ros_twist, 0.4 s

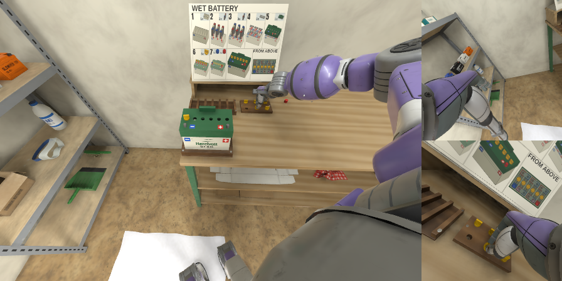R 528 -514 887, 5 -2 -100, 86 -51 5, 0, tips 15 38 124, 16 54 125, 7 44 68, -10 40 59. L 331 398 1096, 0 0 -100, -100 0 0, 96, tips 15 12 123, 21 -106 124, 4 -106 125, -13 -107 122. Base. Head -27 53. Camera 121 -34 1370, 53 -28 -80, -46 -89 0

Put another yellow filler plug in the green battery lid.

right_twist: {linear: {x: -0.011, y: 0.075, z: 0.108}, angular: {x: -0.01, y: 0.03, z: 0.66}}
right_gripper: {position: 0.000}
right_thumb: {thumb_x: 0.000, thumb_y: 0.000, thumb_z: 0.000}
right_index: {index_x: 0.000, index_y: 0.000, index_z: 0.000}
right_middle: {middle_x: 0.000, middle_y: 0.000, middle_z: -0.011}
right_ring: {ring_x: 0.000, ring_y: 0.005, ring_z: -0.008}
left_twist: {linear: {x: 0.000, y: 0.000, z: 0.000}, angular: {x: 0.00, y: 0.00, z: 0.00}}
left_gripper: {position: 0.096}
left_thumb: {thumb_x: 0.000, thumb_y: 0.000, thumb_z: 0.000}
left_index: {index_x: 0.000, index_y: 0.000, index_z: 0.000}
left_middle: {middle_x: 0.000, middle_y: 0.000, middle_z: 0.000}
left_ring: {ring_x: 0.000, ring_y: 0.000, ring_z: 0.000}
cmd_vel: {linear: {x: 0.000, y: 0.000}, angular: {z: 0.000}}
head: {pan: 0.00, tilt: 0.00}
